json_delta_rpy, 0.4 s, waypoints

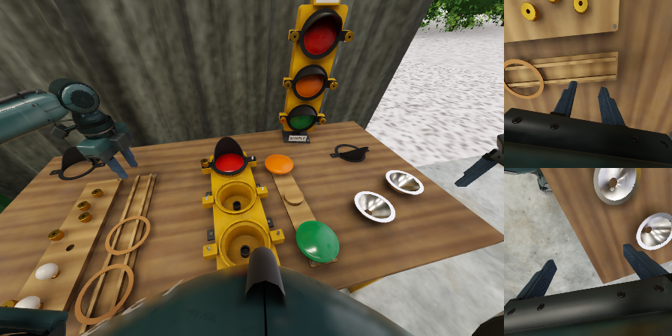R 321 -448 1026, 0 0 -100, 100 5 0, 110. L 448 385 958, 0 -2 -100, 100 -5 0, 37. Base. Head 3 44. Camera 111 4 1304, 72 4 -69, 5 -100 0

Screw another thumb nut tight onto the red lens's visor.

{"right": {"position": {"x": 0.0, "y": 0.2, "z": 0.2}}, "left": {"position": {"x": -22.8, "y": 84.5, "z": -23.8}, "rotation": {"roll": 0.1, "pitch": 0.4, "yaw": 36.2}}, "base": {"forward": -0.5, "left": -0.1, "turn_left": 0.0}, "head": {"pan": -0.2, "tilt": -0.8}}
